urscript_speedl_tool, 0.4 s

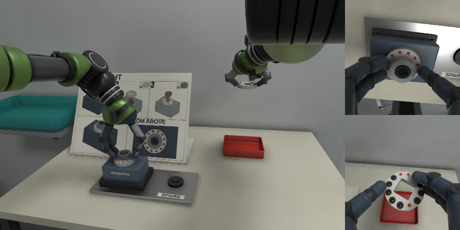R 220 174 752, 17 60 78, 99 -12 -12, 44, tips 0 -32 145, 12 22 145, -12 37 147. L -148 321 602, -1 100 -1, 98 1 -22, 43, tips 0 30 146, 12 -30 147, -12 -29 147. Base. Camera 419, -2 34 94, 100 5 0

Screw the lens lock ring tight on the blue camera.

speedl(in_tool([0.000, 0.000, 0.000, 0.00, 0.00, 0.00]), a=5) # right
rq_move(196) # right
set_thumb([0.000, 0.000, 0.000]) # right
set_index([0.000, 0.000, 0.000]) # right
set_middle([0.000, 0.000, 0.000]) # right
speedl(in_tool([0.000, -0.003, 0.001, 0.02, 0.00, -1.89]), a=5) # left
rq_move(168) # left
set_thumb([0.000, 0.000, 0.000]) # left
set_index([0.000, 0.000, 0.000]) # left
set_middle([0.000, 0.000, 0.000]) # left
set_base([0.000, 0.000, 0.000])
